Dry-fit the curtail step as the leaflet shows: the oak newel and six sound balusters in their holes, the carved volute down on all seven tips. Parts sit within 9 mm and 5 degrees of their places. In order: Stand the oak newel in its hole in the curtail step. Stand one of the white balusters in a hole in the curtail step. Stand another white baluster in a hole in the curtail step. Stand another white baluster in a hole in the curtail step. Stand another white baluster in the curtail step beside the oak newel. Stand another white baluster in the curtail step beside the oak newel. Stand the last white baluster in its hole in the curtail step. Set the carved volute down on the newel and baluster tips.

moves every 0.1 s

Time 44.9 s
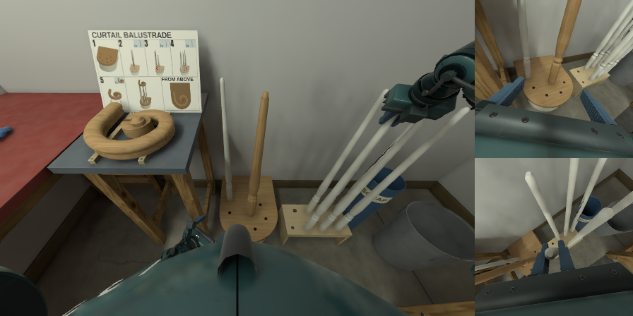C546 R610568356521585549591500459017e628550267 L480670323551547572581500442110e407606237 E500546

hold
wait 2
R500495500
R500486500
R500476500
R499469500
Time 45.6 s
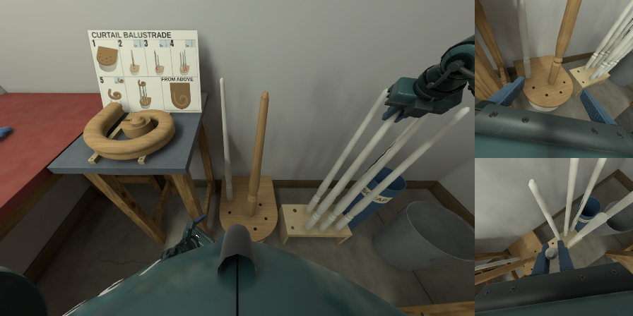C546 R610563356521585548591500459016e627549269 L480670323551547572581500442110e406606237 E500546

R492470499
R478475498501499500500
R464483497501498500500
R453492495501496500500
R446498495500494500500e489494519
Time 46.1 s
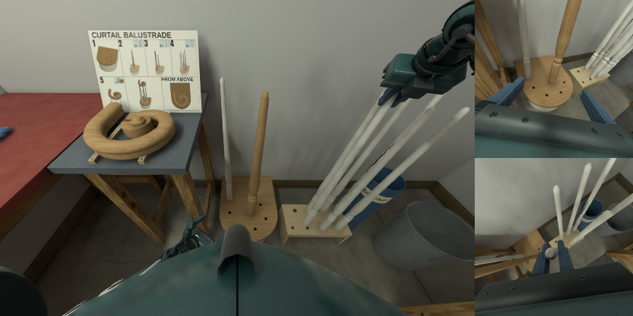C546 R596552355520584549593500462016e623547278 L480670323551547572581500442110e406606237 E500546

R444499497500492501500e490486518
R444498499500490501500e489484518 Le500500500
R444499500500488500500e485488521
R444500500500487500500e480492524
R444500500500486500500e481490522
